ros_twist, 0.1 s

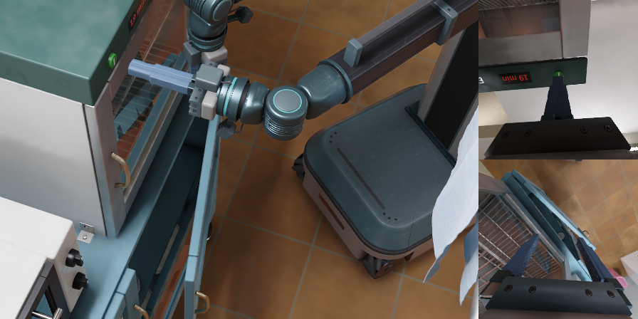R 772 13 1091, 0 0 -100, 0 100 0, 80. L 943 90 1332, 66 -75 1, 75 66 -1, 0. Camera 1257 802 2308, -32 -43 -85, -85 52 6

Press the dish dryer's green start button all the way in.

right_twist: {linear: {x: -0.006, y: 0.009, z: 0.005}, angular: {x: 0.00, y: 0.00, z: 0.00}}
right_gripper: {position: 0.080}
left_twist: {linear: {x: -0.089, y: 0.107, z: 0.003}, angular: {x: 0.00, y: 0.00, z: 0.00}}
left_gripper: {position: 0.040}
